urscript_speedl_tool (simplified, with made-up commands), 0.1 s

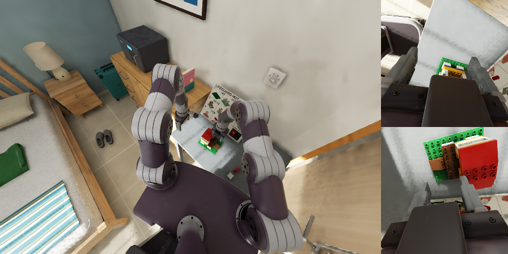R 189 784 412, 0 100 0, -75 0 66, 56. L -49 730 485, 0 100 1, 51 -1 86, 94. Base. Camera 935, 0 85 53, 100 0 0

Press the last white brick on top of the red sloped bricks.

right: speedl(in_tool([0.116, -0.247, 0.081, 0.00, 0.01, 0.18]), a=5)
right: rq_move(104)
left: speedl(in_tool([0.000, 0.000, 0.000, 0.00, 0.00, 0.00]), a=5)
left: rq_move(0)
set_base([0.000, 0.000, 0.00])
